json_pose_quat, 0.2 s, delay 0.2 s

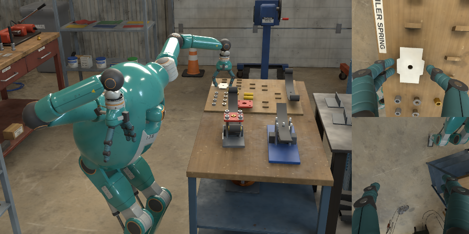R 269 -459 232, 0 0 -100, 0 100 0, 126, tips 0 -75 146, 12 74 147, -12 74 147. L 198 741 35, -3 1 -100, 96 28 -2, 67, tips 0 43 146, 12 -41 147, -12 -42 147. Base. Camera 990 -1467 886, -41 81 -41, 90 43 -4
{"right": {"position": [0.269, -0.459, 0.232], "rotation": [0.000, 0.001, 1.000, 0.000], "gripper": 0.126, "thumb": [0.000, -0.075, 0.146], "index": [0.012, 0.074, 0.147], "middle": [-0.012, 0.074, 0.147]}, "left": {"position": [0.198, 0.741, 0.035], "rotation": [0.014, -0.601, -0.799, 0.005], "gripper": 0.067, "thumb": [0.000, 0.043, 0.146], "index": [0.012, -0.041, 0.147], "middle": [-0.012, -0.042, 0.147]}, "base": [0.000, 0.000, 0.000]}

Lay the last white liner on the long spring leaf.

{"left": {"position": [0.198, 0.741, 0.032], "rotation": [0.013, -0.601, -0.799, 0.004], "gripper": 0.060, "thumb": [0.000, 0.038, 0.146], "index": [0.012, -0.036, 0.147], "middle": [-0.012, -0.037, 0.147]}}
